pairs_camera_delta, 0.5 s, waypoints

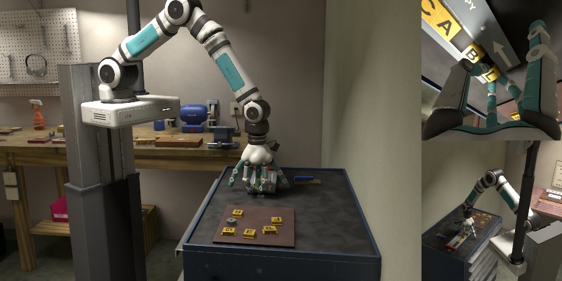R 152 153 1328, 3 97 23, -20 23 -95, 22, tips 0 -20 145, 94 -31 143, 11 16 145, -11 16 145, -89 -29 145. Camera 475, -3 -97 -22

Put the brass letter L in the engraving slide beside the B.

position x=+0 y=+0 z=+2 grip=+2 thumb thumb_x=+0 thumb_y=-1 thumb_z=+0 index index_x=+0 index_y=+0 index_z=+0 middle middle_x=+1 middle_y=+1 middle_z=+0 ring ring_x=-1 ring_y=+0 ring_z=+0 little little_x=+0 little_y=+0 little_z=+0
